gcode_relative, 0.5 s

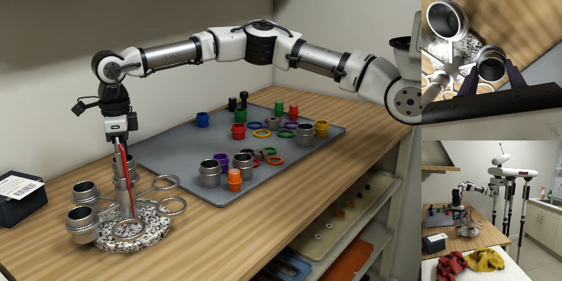R 751 389 118, -1 1 -100, 79 -62 -1, 50. Base. Camera 9 853 541, 63 -65 -41, -73 -68 -5

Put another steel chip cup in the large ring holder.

G91 G1 X0.8 Y1.0 Z-25.6 A0.0 B0.0 C0.0 S64.3
